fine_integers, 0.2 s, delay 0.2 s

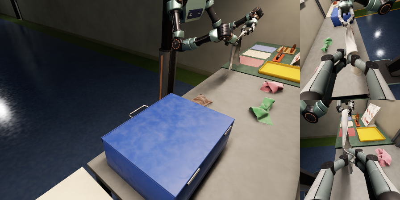R 511 -106 1139, 5 90 -44, 100 -5 1, 0, tips 0 0 143, 12 3 147, -12 3 147. L 509 115 1173, 0 -85 -52, -97 12 -19, 0, tips 0 -2 142, 12 -4 147, -12 2 145. Base. Camera 896 -1427 1458, -56 63 -54, 75 66 0
51071,-10612,113901,-15774,-15129,-9974,0,0,-47,14340,1151,298,14697,-1152,289,14715,50936,11483,117254,14402,-18065,10153,0,0,-158,14236,1151,-411,14687,-1151,210,14476,0,0,0

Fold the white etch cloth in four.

50737,-11159,116260,-16102,-16085,-8923,0,0,2601,12449,1152,-2129,13203,-1151,-2274,13122,50688,11316,116407,15781,-15912,9129,0,0,-2475,12605,1152,2126,13205,-1152,2193,13193,16,1,1
